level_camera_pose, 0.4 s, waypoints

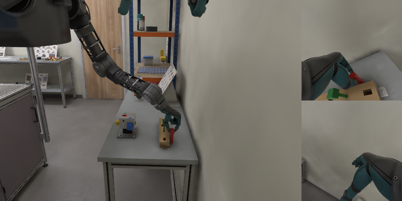R 15 -31 352, 0 100 0, 100 0 -3, 96, tips 15 -12 123, 21 106 124, 4 106 125, -13 107 122. L 116 482 899, 0 100 0, -97 0 -23, 7, tips 15 -30 124, 17 -60 125, 6 -44 68, -10 -40 60. Base. Camera 557, 0 34 94, 100 -1 0
R504492338500600500600500497096t500500500i500500500m500500500r500500500 L529620475500600500403500477007t500500500i500500500m500500500r500500500 B500500500

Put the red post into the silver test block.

L529614474500600500401500488000t502484495i502514495m500500496r500499497
